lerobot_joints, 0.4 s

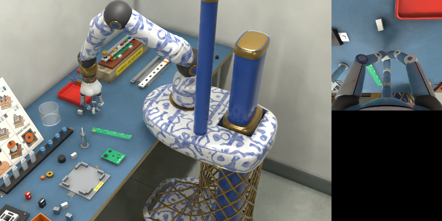R joints -43 44 -32 115 43 33 102, 454 122 51, 0 0 -100, -52 -85 0, 9, tips 0 -12 147, 10 6 146, -12 7 147. Torso joints 579. Base. Camera -530 1265 1275, 37 -67 -64, -87 -48 0
{"j1.pos": -43.2, "j2.pos": 44.0, "j3.pos": -32.0, "j4.pos": 115.5, "j5.pos": 43.3, "j6.pos": 33.0, "j7.pos": 102.0, "grip.pos": 6, "thumb_x.pos": 0.0, "thumb_y.pos": -12.2, "thumb_z.pos": 146.8, "index_x.pos": 10.1, "index_y.pos": 5.7, "index_z.pos": 146.3, "middle_x.pos": -11.7, "middle_y.pos": 7.3, "middle_z.pos": 146.8, "t1.pos": 578.9, "forward.pos": 0.0, "left.pos": 0.0, "turn_left.pos": 0.0}

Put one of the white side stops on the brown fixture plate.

{"j1.pos": -35.0, "j2.pos": 36.0, "j3.pos": -32.4, "j4.pos": 129.0, "j5.pos": 45.5, "j6.pos": 27.3, "j7.pos": 92.9, "grip.pos": 0, "thumb_x.pos": 0.0, "thumb_y.pos": 0.1, "thumb_z.pos": 140.6, "index_x.pos": -2.4, "index_y.pos": -1.9, "index_z.pos": 138.4, "middle_x.pos": 2.3, "middle_y.pos": -1.7, "middle_z.pos": 138.7, "t1.pos": 578.9, "forward.pos": 0.1, "left.pos": 0.1, "turn_left.pos": 0.0}
